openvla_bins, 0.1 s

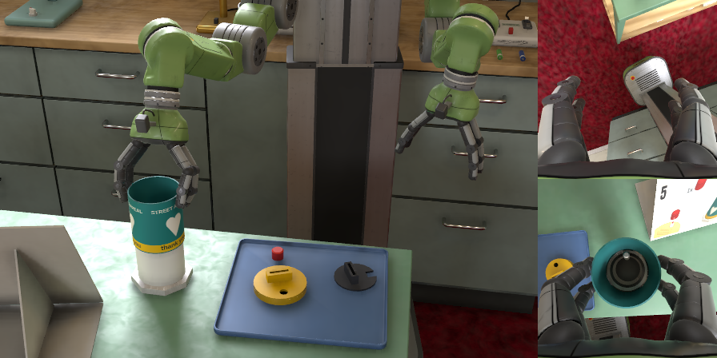R -193 29 1309, -8 99 8, -98 -10 19, 82, tips 18 -51 147, 18 47 147, -18 46 147, -18 -49 147. L 326 -42 1480, -13 87 48, -85 -34 40, 126, tips 18 74 147, 18 -74 147, -18 -74 147, -18 74 147. Base. Camera 867, -1 -86 -52

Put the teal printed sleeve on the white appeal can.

128 139 135 128 128 128 135 128 128 128 128 128 128 128 128 128 128 128 128 128 128 128 128 128 128 255 128 128 128 128 128 128 128 128 128 128 128 128 128 128 128
